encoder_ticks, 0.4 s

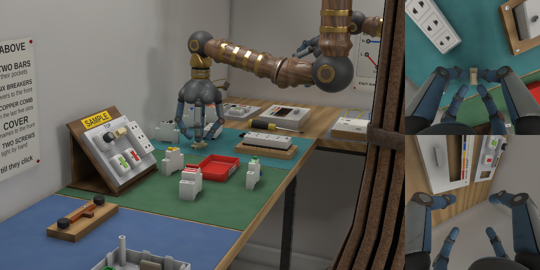R joints -28 -40 15 136 -10 -54 46, 460 -270 184, 72 -6 -69, 63 -37 69, 109, tips 0 -64 179, 64 0 179, 0 65 179, -64 0 179. L joints -2 -10 12 111 2 -101 28, 448 324 44, 0 0 -100, -79 -62 0, 38, tips 0 29 179, 29 0 179, 0 -28 179, -29 0 179. Torso joints 579. Camera -685 1543 526, 65 -71 -28, -73 -68 3
1731,1591,2220,3600,1938,1430,2567,109,0,-64,179,64,0,179,0,65,179,-64,0,179,2029,1932,2188,3311,2073,898,2366,38,0,29,179,29,0,179,0,-28,179,-29,0,179,579

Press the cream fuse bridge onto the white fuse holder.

1731,1591,2220,3600,1938,1430,2567,109,0,-65,179,65,0,179,0,65,179,-65,0,179,2032,1925,2189,3307,2078,913,2369,38,0,29,178,28,0,178,0,-28,178,-28,0,179,579
